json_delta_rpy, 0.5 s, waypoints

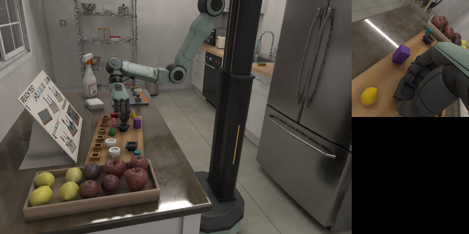R 564 191 961, 0 5 -100, -14 99 5, 39, tips 20 25 149, 31 83 150, 8 83 149, -13 48 73. Base. Camera 609 1398 1462, -23 -89 -39, -97 23 4

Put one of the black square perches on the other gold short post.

{"arm": {"position": {"x": -14.1, "y": -55.5, "z": 71.6}, "rotation": {"roll": -0.2, "pitch": 0.1, "yaw": -15.5}, "grip": 0.21, "thumb": {"thumb_x": 0.9, "thumb_y": 14.4, "thumb_z": -2.9}, "index": {"index_x": -0.8, "index_y": -7.0, "index_z": -1.4}, "middle": {"middle_x": -0.2, "middle_y": -6.0, "middle_z": -1.9}, "ring": {"ring_x": 0.0, "ring_y": 1.9, "ring_z": -4.9}}}
